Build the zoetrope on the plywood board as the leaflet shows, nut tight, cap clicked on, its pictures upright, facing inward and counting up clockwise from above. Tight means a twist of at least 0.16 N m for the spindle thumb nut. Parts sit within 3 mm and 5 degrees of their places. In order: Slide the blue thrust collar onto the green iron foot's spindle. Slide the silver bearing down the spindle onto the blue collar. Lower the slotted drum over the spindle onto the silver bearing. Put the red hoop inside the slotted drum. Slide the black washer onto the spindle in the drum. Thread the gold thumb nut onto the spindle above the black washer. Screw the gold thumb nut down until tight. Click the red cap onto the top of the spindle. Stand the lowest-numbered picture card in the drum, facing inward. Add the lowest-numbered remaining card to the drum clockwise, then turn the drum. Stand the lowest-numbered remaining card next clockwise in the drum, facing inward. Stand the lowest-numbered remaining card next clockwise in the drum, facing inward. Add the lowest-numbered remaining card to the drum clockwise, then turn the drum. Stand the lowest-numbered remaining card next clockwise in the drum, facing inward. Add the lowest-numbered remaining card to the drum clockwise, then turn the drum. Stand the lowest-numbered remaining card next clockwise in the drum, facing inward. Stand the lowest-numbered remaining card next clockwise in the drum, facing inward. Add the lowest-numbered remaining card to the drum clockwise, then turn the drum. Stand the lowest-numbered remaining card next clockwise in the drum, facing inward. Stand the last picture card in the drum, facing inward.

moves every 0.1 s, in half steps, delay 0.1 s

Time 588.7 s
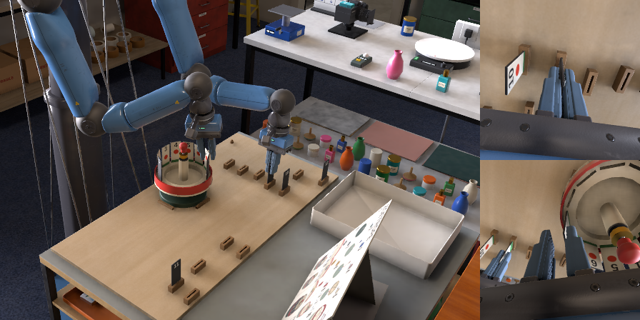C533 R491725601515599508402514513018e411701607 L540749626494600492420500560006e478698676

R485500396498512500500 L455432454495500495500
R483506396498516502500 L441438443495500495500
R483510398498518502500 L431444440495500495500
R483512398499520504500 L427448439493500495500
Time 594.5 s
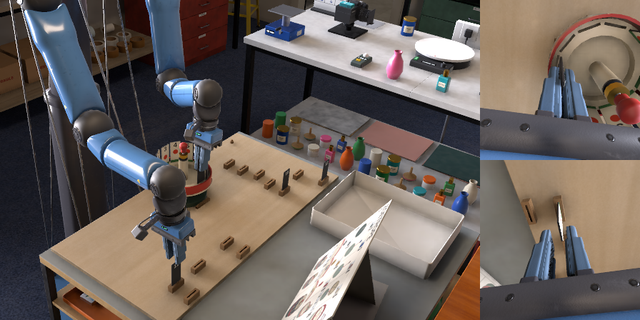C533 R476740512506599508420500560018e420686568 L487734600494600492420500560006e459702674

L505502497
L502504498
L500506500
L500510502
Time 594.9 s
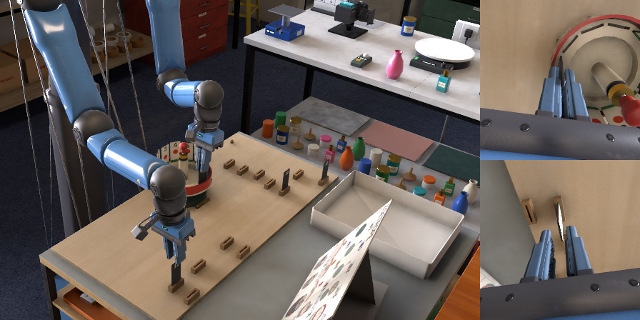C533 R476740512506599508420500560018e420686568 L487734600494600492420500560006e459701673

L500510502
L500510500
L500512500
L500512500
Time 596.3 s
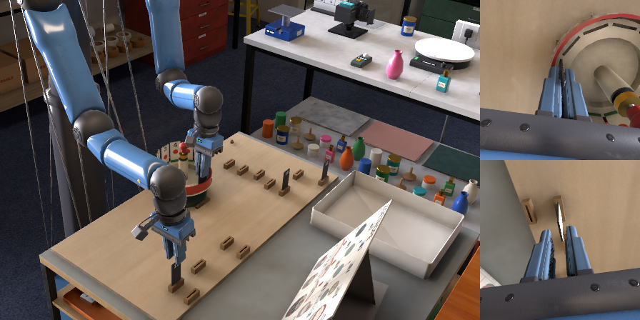C533 R476740512506599508420500560018e420686568 L487738600494600492420500560006e459702674

hold
hold
L500498502
L500484502
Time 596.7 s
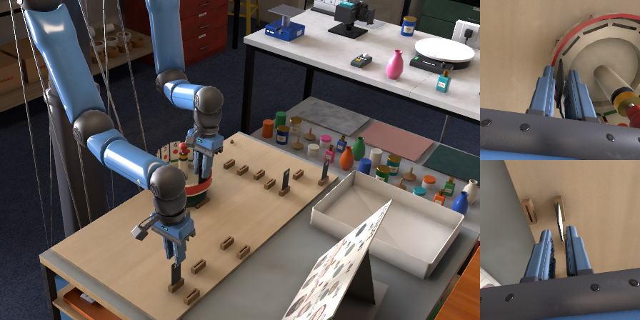C533 R476740512506599508420500560018e420686568 L487738600494600493420500560018e459702674

L502466502
L504450503492500497500
L506442501483500493500
L531448507483500491500
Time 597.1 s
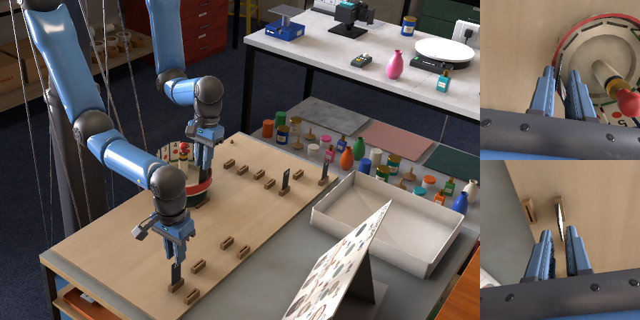C533 R476740512506599508420500560018e420686568 L488730600496599489420504560018e459701674

L562462517488500490500
L581480522495500491500
L591496524501500494500
L593508524507500495500
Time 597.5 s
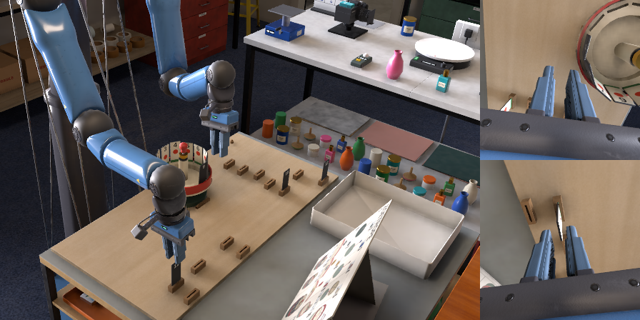C533 R476740512506599508420501560018e420686568 L502723604503598481420513559018e462702675

L589520525511500496500
L587528525511500498500
L583532526512500500500
L583536526512498500500
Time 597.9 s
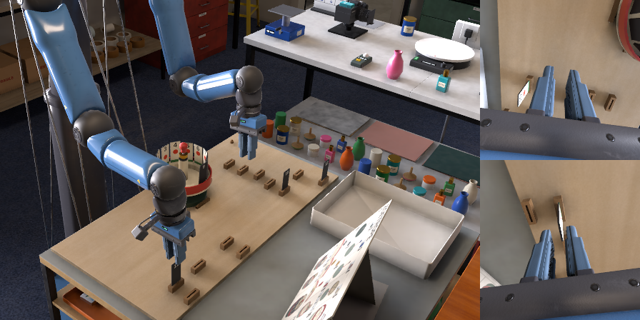C533 R476740512506599508420500560018e420686568 L522728609504599488421510560018e469699672

L583538524512498500500
L581536524512500502500
L581534524510500504500
L570528520506500503500
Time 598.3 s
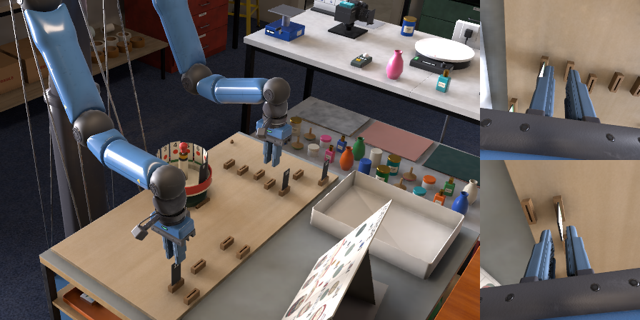C533 R476740512506599508420500560018e420686568 L541736615502600498420503560018e480695668

L554518515504500503500
L531506509
L510500504
hold
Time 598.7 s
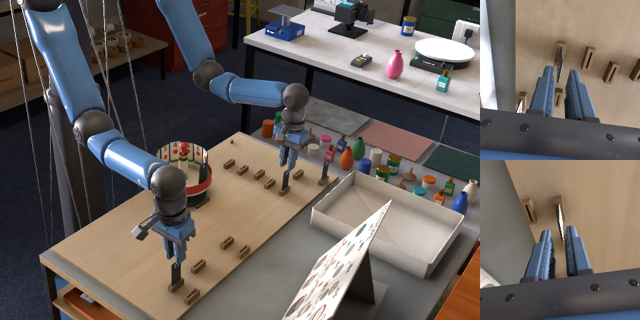C533 R477740512506599508420500560018e420686568 L551740617500600500420500560018e488690666

hold
hold
hold
L502534500
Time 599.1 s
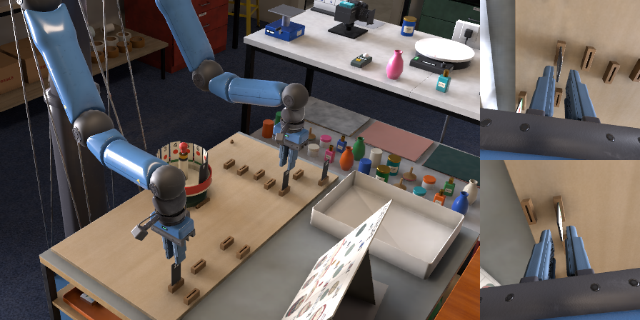C533 R476740512506599508420500560018e420686568 L551740618500600500420500560018e488690666

L502568500
L500570502
L500552502500500500500
L500528500
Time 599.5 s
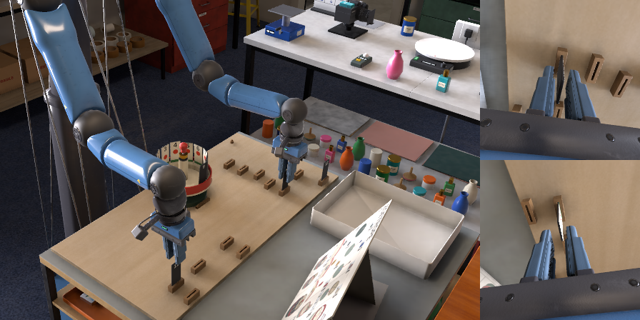C533 R476740512506599508420500560018e420686568 L551752618500600500420500560018e488691666

L500508500
hold
L498498502500500500482
hold
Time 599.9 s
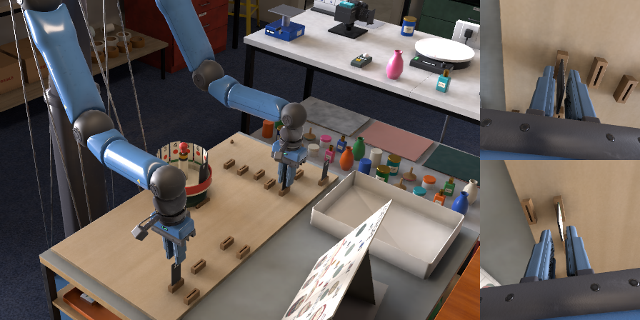C533 R476740512506599508420500560018e420686568 L551755618500600500420500560018e488690666

L500500500
hold
hold
hold
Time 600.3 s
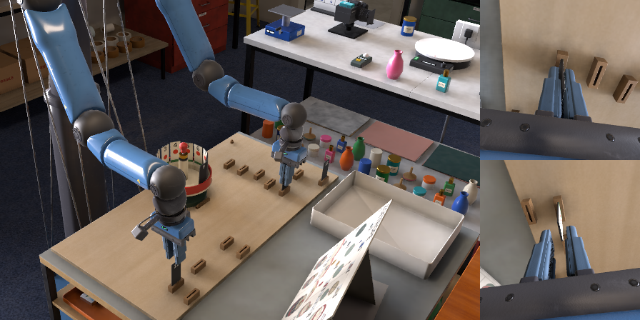C533 R476740512506599508420500560018e420686568 L551755618500600500420500560006e488690666

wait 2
L500474500
L496446497500500498500
L482430487495502493500
L464424474491504490500
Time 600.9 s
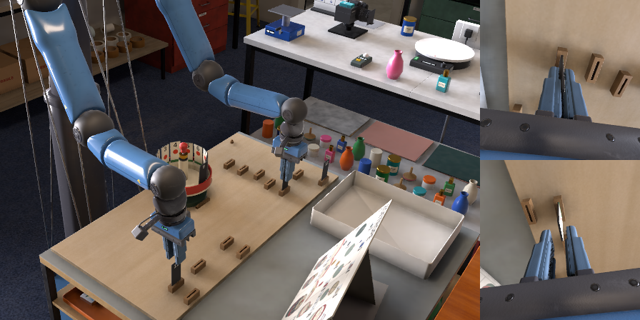C533 R477740512506599508420500560018e420686568 L551749617500600500420500560006e487691666

L447426465491508490500
L440432461491510490500
L434440458491512492500
L432444458491516492500
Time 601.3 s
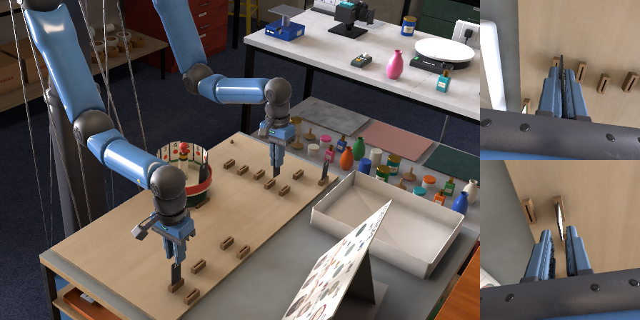C533 R476740512506599508420500560018e420686568 L540733610508599493424511564006e479695668

L428448457491518492500
L424452457493520495500
L422456456492520497500
L420462458492520497500
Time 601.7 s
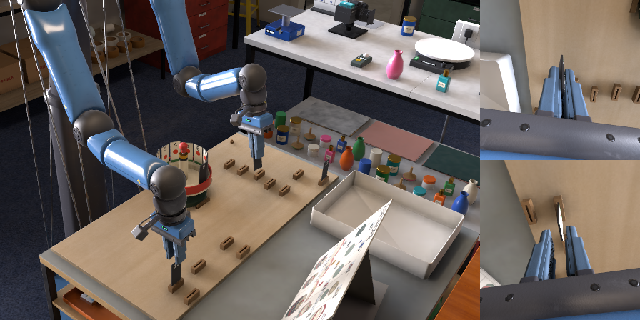C533 R476740512506599508420500560018e420686568 L524721601513598485434519573006e472697667

L415468461494522497500
L413476465496522499500
L408490468496520501500
L407506474500518502500
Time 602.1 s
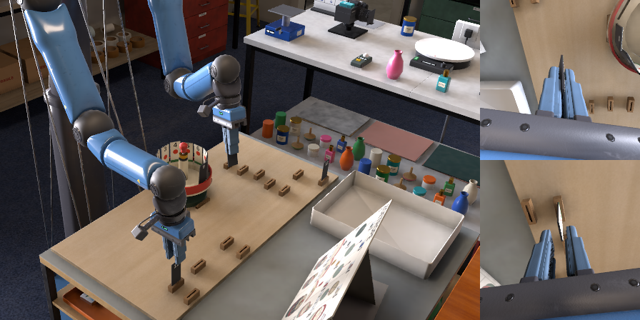C533 R476740512506599508420500560018e420686568 L506714592512597479447524581006e466698665

L413528487507516505500
L422550503513514506500
L440570518521510508500
L459578527525508510500
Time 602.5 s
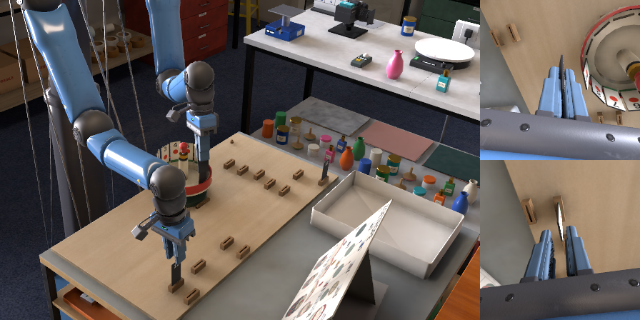C533 R476740512506599508420500560018e420686568 L486720589507598483457519589006e459699667

L475566526523504510500
L486546520517502507500
L494522511510500504500
L499506506504500501500
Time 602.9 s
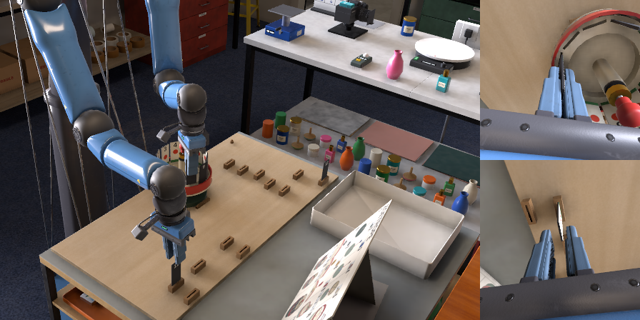C533 R476740512506599508420500560018e420686568 L480734595500600499460501592006e457700668

hold
hold
L500498500
L503498494
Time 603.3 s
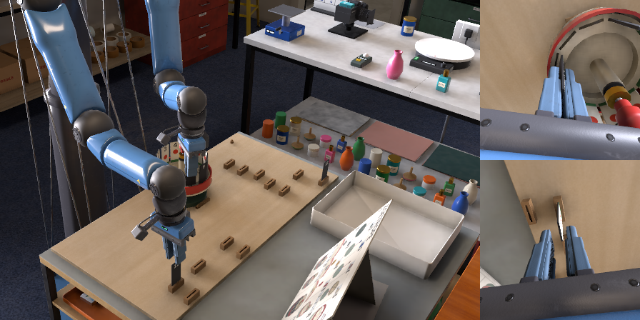C533 R476740512506599508420500560018e420686568 L480735595500600501460499592006e457700668

L504500490
L503502494
L500504498
L500506500
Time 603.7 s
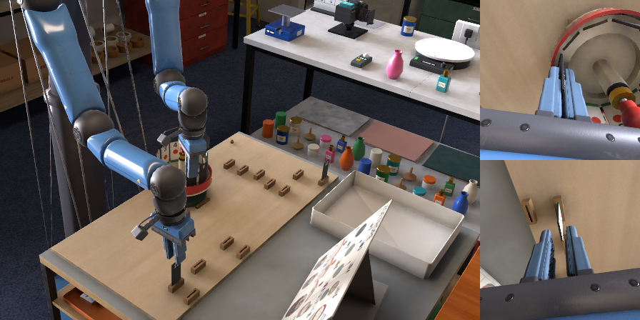C533 R476740512506599508420500560018e420686568 L480735594500600501460499592006e458700667

L500510500
L500510502
L500510502
L500510500
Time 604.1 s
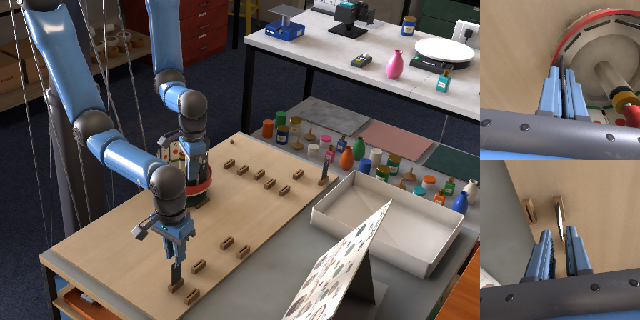C533 R476740512506599508420500560018e420686568 L480737594500600501460499592006e458700667

L498510500
L498510500
hold
hold
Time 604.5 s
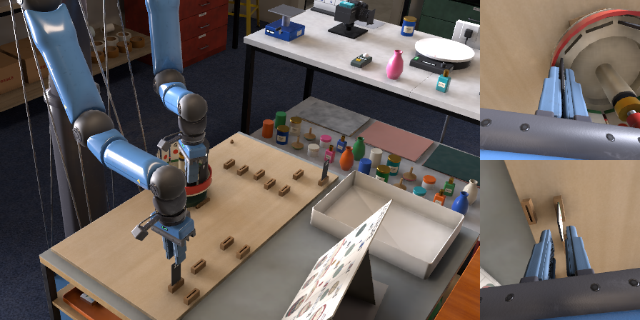C533 R476740512506599508420500560018e420686568 L480740594500600501460499592006e458700668

L502500502500498500500
L507500505500486500500
L515498509500472500500
L522498514500460500500
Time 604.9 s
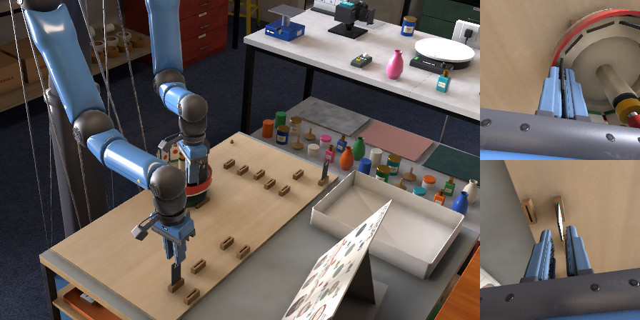C533 R476740512506599508420500560018e420686568 L481740594500600501456499590006e458700668

L525500518500452500500
L525500522500450500500
L522500526500448498500
L518500527500448498500
